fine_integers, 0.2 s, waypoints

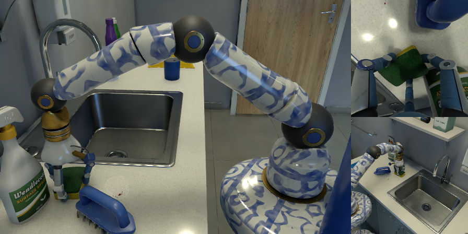R 517 358 932, 1 0 -100, 37 93 1, 58, tips 0 -41 147, 30 17 147, -31 18 147. Camera -48 668 1450, 52 -71 -48, -81 -59 0
51730,35756,93209,5954,30784,81,5835,0,-4086,14697,3001,1749,14703,-3132,1760,14689

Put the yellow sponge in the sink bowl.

50152,36577,93081,5956,30784,79,4317,0,-3755,14578,2704,1525,14608,-2702,1535,14619
